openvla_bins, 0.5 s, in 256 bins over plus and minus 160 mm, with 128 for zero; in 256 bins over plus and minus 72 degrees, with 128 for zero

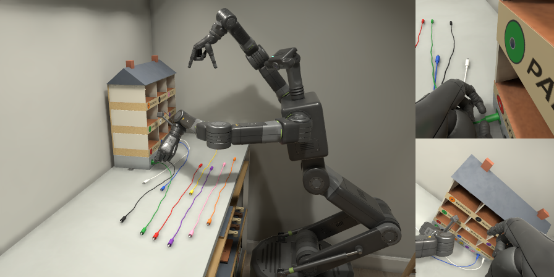R -24 -323 1558, 1 95 30, -98 -5 19, 72, tips 15 -12 123, 15 106 124, 6 44 74, -10 40 66, -21 39 60. L -231 99 1595, -47 75 47, 15 -45 88, 5, tips 15 -34 105, 18 -61 109, 7 -46 63, -10 -43 56, -22 -42 51. Base. Camera 602, -1 -95 -30

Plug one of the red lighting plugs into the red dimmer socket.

129 128 127 128 128 128 191 128 128 128 128 128 128 128 128 128 128 128 128 128 128 128 185 103 110 120 172 147 30 129 130 128 127 127 127 128 129 134 128 129 134 128 129 132 128 128 128
